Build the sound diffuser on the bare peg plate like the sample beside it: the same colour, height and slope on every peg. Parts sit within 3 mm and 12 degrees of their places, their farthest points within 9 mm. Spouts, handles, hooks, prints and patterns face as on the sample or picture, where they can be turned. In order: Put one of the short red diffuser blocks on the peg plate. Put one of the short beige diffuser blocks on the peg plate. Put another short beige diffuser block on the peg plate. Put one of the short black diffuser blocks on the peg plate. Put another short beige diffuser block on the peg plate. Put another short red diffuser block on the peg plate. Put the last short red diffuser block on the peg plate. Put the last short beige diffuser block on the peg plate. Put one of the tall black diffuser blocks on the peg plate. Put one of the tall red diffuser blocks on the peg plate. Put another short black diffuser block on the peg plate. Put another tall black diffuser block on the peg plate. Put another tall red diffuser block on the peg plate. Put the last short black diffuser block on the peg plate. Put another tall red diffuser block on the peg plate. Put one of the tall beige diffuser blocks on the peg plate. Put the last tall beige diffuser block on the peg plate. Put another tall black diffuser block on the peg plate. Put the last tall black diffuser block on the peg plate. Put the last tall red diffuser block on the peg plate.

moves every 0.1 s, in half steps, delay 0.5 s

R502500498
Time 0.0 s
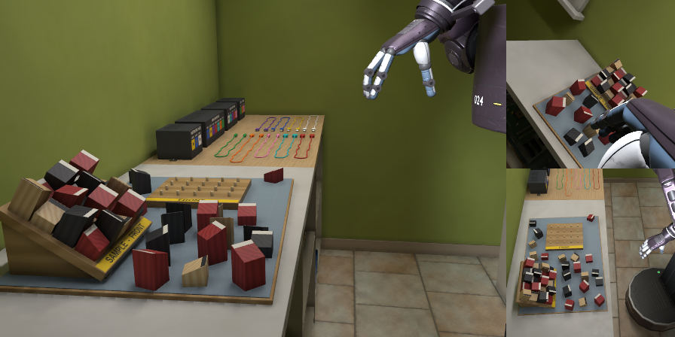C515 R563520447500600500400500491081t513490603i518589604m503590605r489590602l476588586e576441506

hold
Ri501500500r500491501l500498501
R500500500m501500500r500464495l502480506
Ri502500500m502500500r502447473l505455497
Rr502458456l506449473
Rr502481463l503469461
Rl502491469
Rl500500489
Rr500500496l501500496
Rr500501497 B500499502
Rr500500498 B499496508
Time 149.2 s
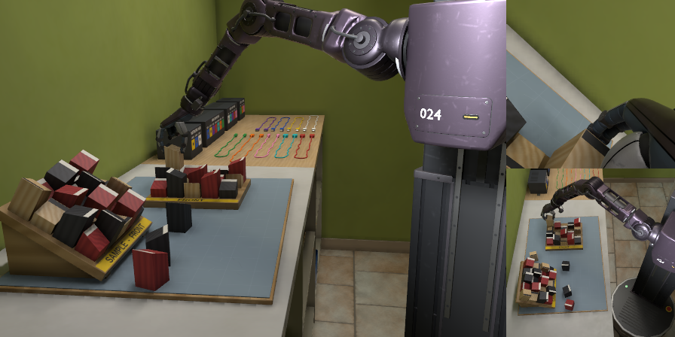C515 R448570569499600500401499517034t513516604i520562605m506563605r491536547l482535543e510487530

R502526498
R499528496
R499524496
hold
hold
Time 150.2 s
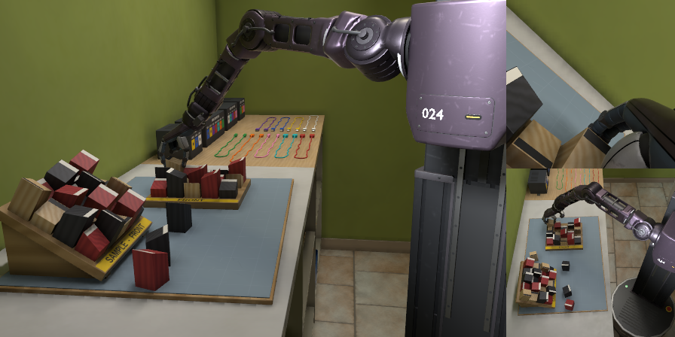C515 R448578568498600500401498517034t513516604i520562605m506563605r491536547l482535543e509493530

R502492498t500491499i500509499m500509500r500500501l500500501
R501488496t500492500i500507500r500497503l500499503
R501478496t500496500i500503500m500503500r500499505
R498466492500498498500r500499503l501499504
R489452476500496498500t500502500r500500502l500500503
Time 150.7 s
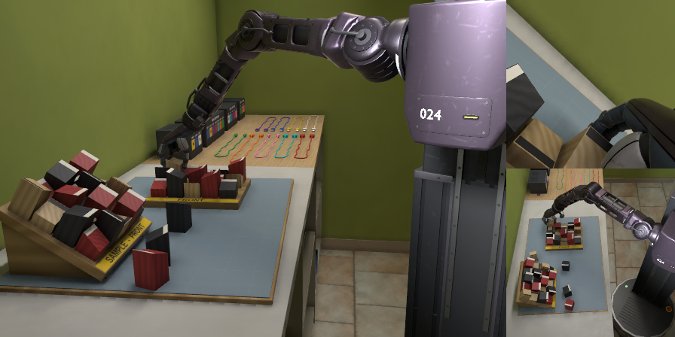C515 R448579568499600500401499517040t513513604i520565605m506565605r491536547l482535543e509493530

R477448454500494498500r500500502
R458462420500490500500
R445482396500486500500r500500502l500500501
R435496382500484500500r500500502
R434500378500484500500l501500501
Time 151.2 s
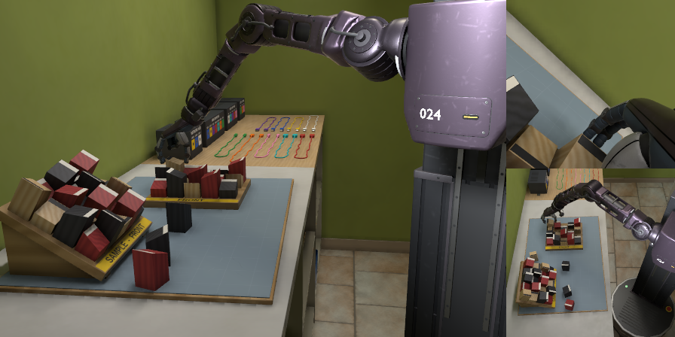C515 R447571566500600500401500515052t512507604i520571605m506571605r492534552l482534548e509488530

R433502376500484500500r500500501
R433500376500484502500r500500501l501499501
R435502382500486502500
R441506393500486502500
R456516419500490500500
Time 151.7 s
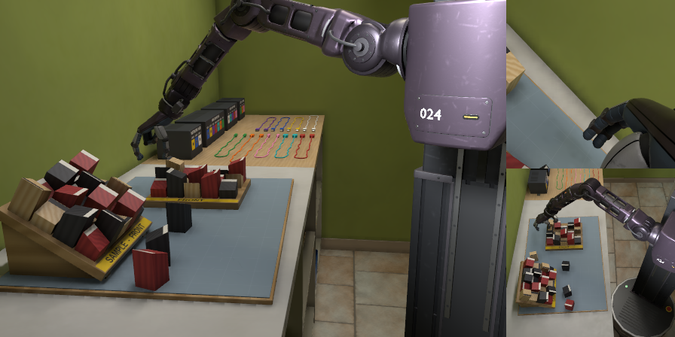C515 R434568544500600500400500505051t512508604i520571605m506571605r492534555l482534549e503481521

R471522446498492500500
R487516474
hold
hold
R504498499
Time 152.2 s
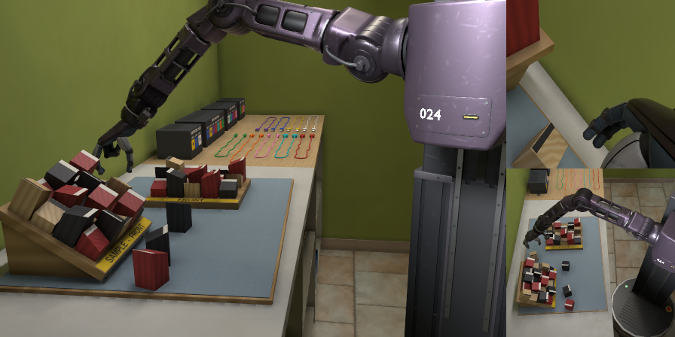C515 R418571516501600502400501493051t512508604i520571605m506571605r492534556l482533550e493484508

hold
R502504500
R502514502
R504524501498500500500
R504534501
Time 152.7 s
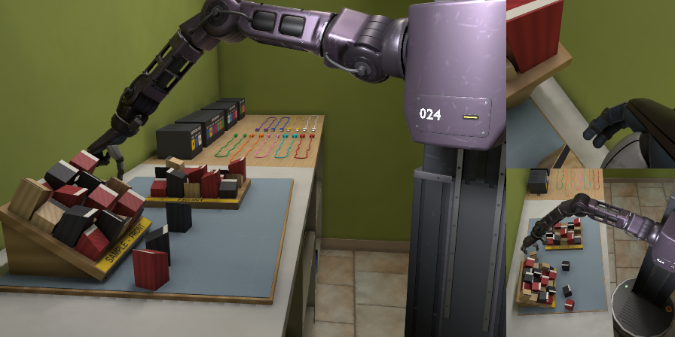C515 R417572514500600501400500492051t512508604i520571605m506571605r492534556l482533550e491487506

R504532499t500506500i500495500m500495500
R502526500
R502514498t500505500i500495500m500495500
R504506497t500504500i500495500m500495500
R504502497t500504500i500495500
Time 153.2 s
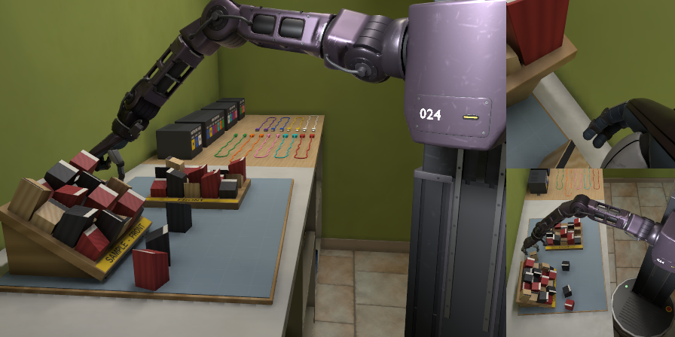C515 R417578515500600500400500492051t512508604i520571605m506571605r492534556l482533550e491491507

Rt500500501i500495500m500496500
R504494499t501506500i499497500m500498500
R504480499t502519496i499493498m499493498r500500498l500500498
R508456500498504500500t503531491i498488497m499489497
R519428504492512502500t503531489i498485496m499487495r500500497l501500498
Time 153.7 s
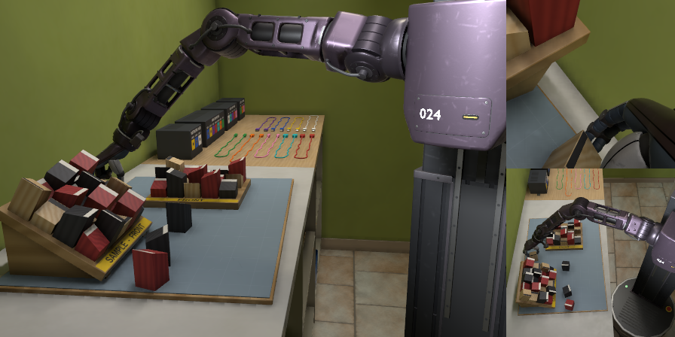C515 R417581515500600500400500492038t512513605i520563606m506564605r492534556l482533550e491494508

R532420510486522501500t502531489i498482496m500484495l501500498
R544430518484528501500r500500498
R549446521482532501500r500500498l500500498
R551454521482534501500r500500498l500500498
R562456525480544502500
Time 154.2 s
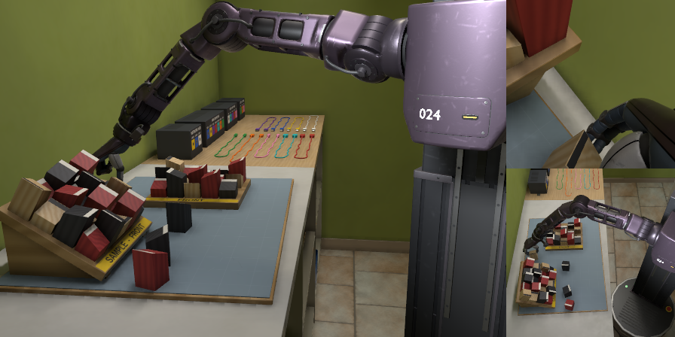C515 R418574515500600498400499495034t513516604i519563605m505563605r492534553l482533548e492487508

R584462533476558505500r500500498l500500498
R599472536477566507500e594466576
R589486530485560505500e579482562
R572496523493550503500r500501499l500501499e557492540
R561500519496544503500e542496527
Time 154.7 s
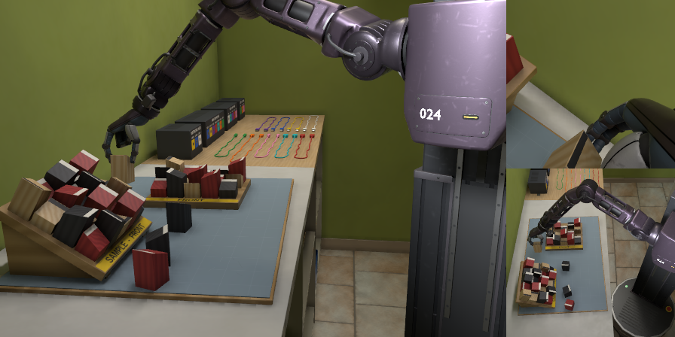C515 R431559520493598481404499528034t512516604i520563605m506563605r492533550l482533545e503471515

R567502522498548500500
R587498530502562498500
R606500534504576491500r500501499l500501499
R615498537509584482500
R613500537509584474500
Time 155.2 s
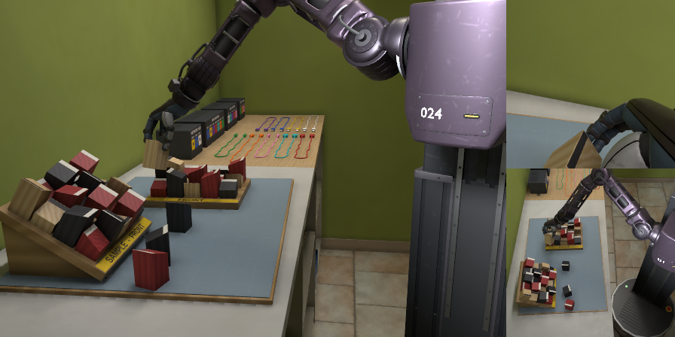C515 R450556527478595477427500568034t512516604i520563605m506563605r492534548l482534543e522467529

R603502537508578466500
R587506530505568464500r499501499
R563512520502550469500
R537514511500530478500
R517510505498514488500
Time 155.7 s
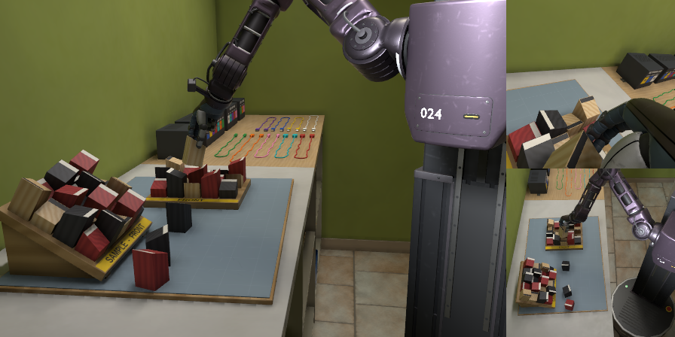C515 R473556536479598494476501597034t512516604i520563605m506563605r492535548l482535543e527461529

hold
hold
hold
R500514498504502501500
R501532496506502501500
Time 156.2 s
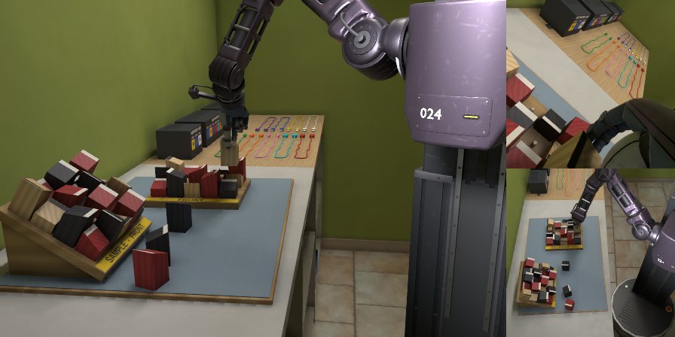C515 R488559541499600500514500599034t512516604i520563605m506563605r491536547l482535542e523460525

R501540496
R500538498
R500538498
R500542498
R499540496
